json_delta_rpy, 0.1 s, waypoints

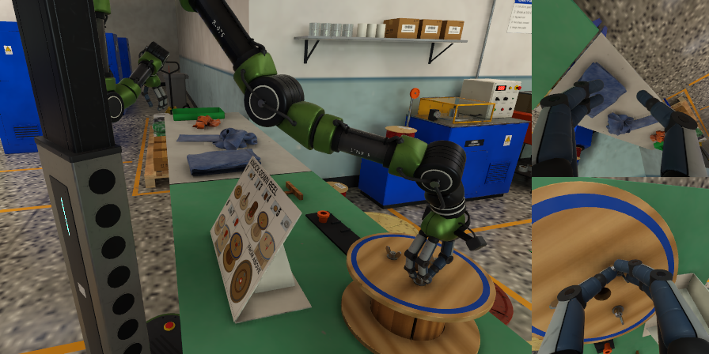R 221 -782 963, -20 10 -97, -87 43 22, 4, tips 0 -13 144, 12 0 143, -12 15 147. L 366 421 1156, 21 15 -97, -20 97 11, 46, tips 0 32 146, 12 -31 146, -12 -31 146. Base. Camera -415 -905 1385, 70 61 -36, 66 -75 1

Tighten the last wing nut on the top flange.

{"right": {"position": {"x": -2.0, "y": -0.4, "z": 0.8}, "rotation": {"roll": -0.3, "pitch": 0.2, "yaw": -8.2}, "grip": 0.00, "thumb": {"thumb_x": 0.0, "thumb_y": 13.0, "thumb_z": -5.7}, "index": {"index_x": 0.0, "index_y": -3.8, "index_z": -2.0}, "middle": {"middle_x": 0.0, "middle_y": -14.7, "middle_z": -5.8}}, "left": {"position": {"x": -0.6, "y": 0.6, "z": 0.0}, "rotation": {"roll": -0.1, "pitch": 0.0, "yaw": 0.0}, "grip": 0.37, "index": {"index_x": 0.0, "index_y": -0.2, "index_z": 0.0}, "middle": {"middle_x": 0.0, "middle_y": -0.2, "middle_z": 0.0}}, "base": {"forward": -0.1, "left": -0.3, "turn_left": 0.0}}
